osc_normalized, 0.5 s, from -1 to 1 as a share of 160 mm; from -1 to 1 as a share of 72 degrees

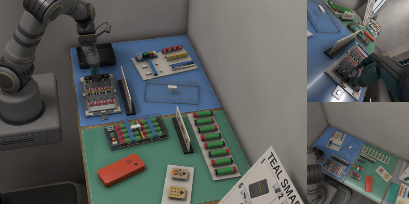R 312 101 37, 2 2 -100, -1 -100 -2, 12, tips 12 23 104, 12 57 106, 5 37 62. Base. Camera 228 -1201 1043, 16 74 -66, 98 -21 1

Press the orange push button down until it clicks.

[0.178, 0.113, 0.307, 0.001, 0.000, 0.286, 0.66, 0.002, 0.007, 0.000, 0.000, 0.000, 0.000, 0.000, 0.000, 0.000, 0.000, 0.000, 0.000]
